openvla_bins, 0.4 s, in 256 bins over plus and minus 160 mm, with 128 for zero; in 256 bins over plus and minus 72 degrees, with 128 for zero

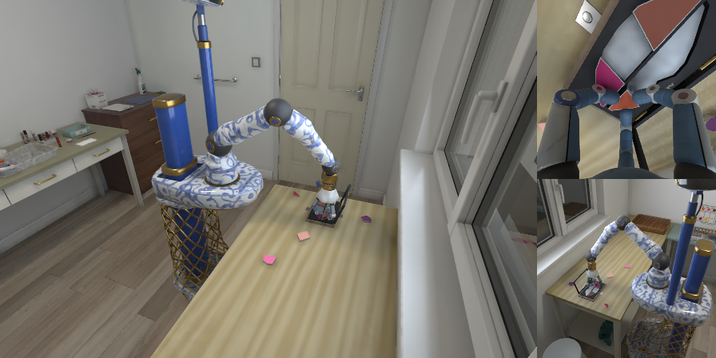R 256 164 1290, 1 86 50, 98 9 -18, 20, tips 0 -19 132, 16 8 132, -15 8 132. Base. Camera 809, 0 -87 -50

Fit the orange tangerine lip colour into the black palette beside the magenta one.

126 131 127 128 128 128 10 128 128 128 128 128 128 128 128 128 128 128 128
